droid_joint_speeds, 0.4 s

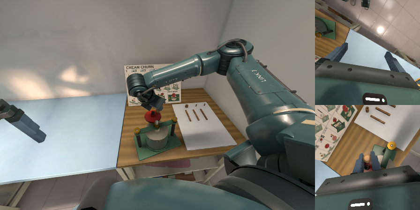R joints 104 32 -109 111 -104 101 141, 457 -200 1060, 25 -49 -84, -90 -45 -1, 20. L joints 114 57 -84 122 -64 104 -111, 338 214 1201, 0 0 -100, 0 100 0, 110. Torso joints 474. Base. Camera 106 -35 1411, 69 -31 -66, -42 -91 0

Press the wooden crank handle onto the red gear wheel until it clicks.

[-0.04, 0.00, -0.02, 0.00, -0.04, -0.03, 0.02, 1.00, 0.00, 0.00, 0.00, 0.00, 0.00, 0.00, 0.00, 0.00, 0.000, 0.000, 0.000, 0.000]
